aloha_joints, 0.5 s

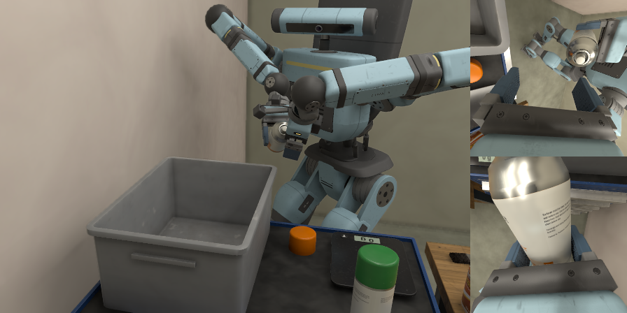R joints 122 -11 -112 98 -84 37 -131, 436 245 187, 23 45 -86, 89 -46 0, 65. L joints -42 115 38 102 147 -82 -24, 501 401 248, -29 -57 -77, -61 -52 60, 94. Torso joints 356. Camera 1121 1170 546, -47 -81 -34, -87 50 1
[-0.727, 2.012, 0.663, 1.776, 2.566, -1.440, -0.424, 1.00, 2.121, -0.187, -1.962, 1.705, -1.473, 0.654, -2.290, 0.69, 0.356]

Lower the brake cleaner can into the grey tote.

[-0.857, 2.014, 0.767, 1.790, 2.852, -1.434, -0.474, 1.00, 2.123, -0.187, -1.962, 1.707, -1.476, 0.653, -2.287, 0.63, 0.356]
